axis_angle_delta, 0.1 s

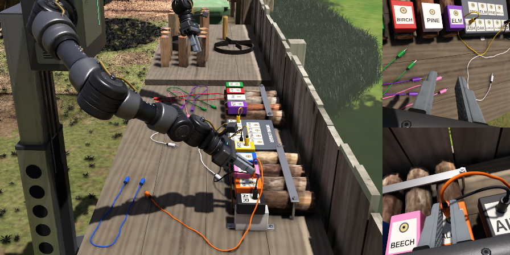R 681 -388 1000, 81 3 -59, 3 -100 0, 12. L 476 403 1146, 34 -41 -85, -32 -90 31, 27. Base. Camera 590 -1634 1701, -6 91 -42, 100 7 0

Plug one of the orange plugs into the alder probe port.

right position: 0.2 0.1 -0.5; rotation: 0.12 -0.99 -0.12 0.1; gripper: 0.0
left position: 0.0 0.0 0.0
base: 0.0 0.0 0.0
